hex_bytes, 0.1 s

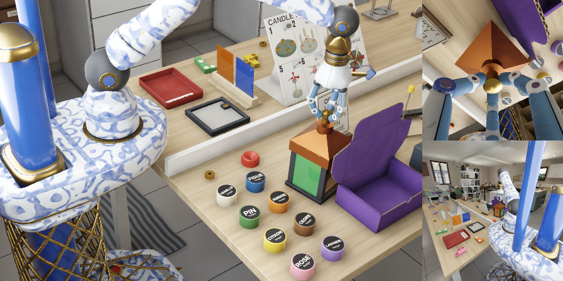R 314 795 1197, 0 100 -1, -50 -1 -86, 21, tips 0 -18 146, 15 10 146, -16 9 146. Base. Camera 1043, 1 60 80, 100 -2 0

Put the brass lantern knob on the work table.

8078028067FE807577F47800800800800800800800800800800800800
